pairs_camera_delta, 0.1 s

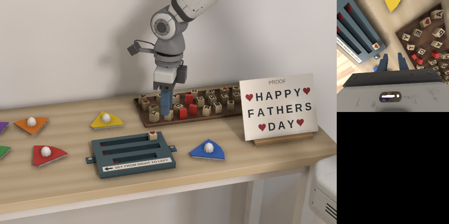R -5 -14 1356, -3 86 50, 21 -49 85, 28. Base. Camera 743, 1 -87 -50

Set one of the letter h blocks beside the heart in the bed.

position x=+31 y=-21 z=+38 rotation rx=-0.5 ry=+21.9 rz=+12.1 | base forward=+0 left=+0 turn_left=+0.0
